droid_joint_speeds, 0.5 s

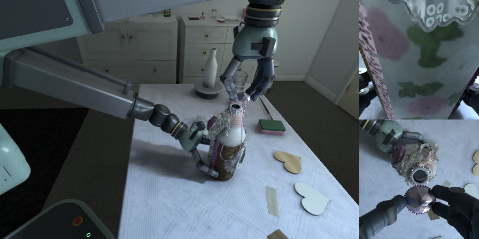R joints 32 100 163 0 -98 2, 544 -477 1053, 2 -1 -100, 83 -56 2, 30, tips 0 -24 145, 12 23 146, -12 23 146. L joints -41 63 267 88 -33 -14, 556 -455 792, 19 -90 -40, -98 -21 0, 88, tips 0 54 146, 12 -50 146, -12 -51 147. Torso joints 690. Camera 137 -611 1274, 63 49 -60, 64 -77 4

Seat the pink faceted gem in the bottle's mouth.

[-0.05, -0.07, 0.001, 0.00, 0.07, 0.05, 0.88, 0.000, 0.000, 0.000, 0.000, 0.000, 0.000, 0.000, 0.000, 0.000, 0.00, 0.00, 0.000, 0.00, 0.00, 0.00, 0.42, 0.000, 0.000, 0.000, 0.000, 0.000, 0.000, 0.000, 0.000, 0.000, 0.000]
